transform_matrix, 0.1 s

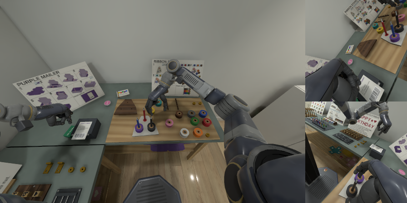R 442 -92 201, -39 -6 -92, -17 99 0, 63, tips 15 8 125, 24 85 126, 6 85 126, -10 41 64, -22 39 58. L 433 349 211, 0 -1 -100, -82 57 -1, 0, tips 21 -44 80, 18 -48 124, 6 -44 75, -10 -40 66, -23 -38 59. Base. Camera 113 -12 640, 67 -10 -73, -15 -99 0
right matrix: -0.905 -0.165 -0.393 0.442 -0.152 0.986 -0.065 -0.092 0.398 0.001 -0.917 0.201; gripper: 0.063; thumb: 0.015 0.008 0.125; index: 0.024 0.085 0.126; middle: 0.006 0.085 0.126; ring: -0.010 0.041 0.064; little: -0.022 0.039 0.058
left matrix: -0.574 -0.819 0.003 0.433 -0.819 0.574 -0.006 0.349 0.003 -0.006 -1.000 0.211; gripper: 0.000; thumb: 0.021 -0.044 0.080; index: 0.018 -0.048 0.124; middle: 0.006 -0.044 0.075; ring: -0.010 -0.040 0.066; little: -0.023 -0.038 0.059
base: 0.000 0.000 0.000

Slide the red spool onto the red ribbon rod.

right matrix: -0.913 0.000 -0.407 0.439 -0.001 1.000 0.002 -0.149 0.407 0.003 -0.913 0.181; thumb: 0.015 0.007 0.125; middle: 0.006 0.086 0.126; ring: -0.010 0.041 0.065; little: -0.021 0.040 0.059
left matrix: -0.573 -0.819 0.003 0.433 -0.819 0.573 -0.006 0.350 0.003 -0.006 -1.000 0.211; index: 0.018 -0.048 0.125; ring: -0.010 -0.041 0.066
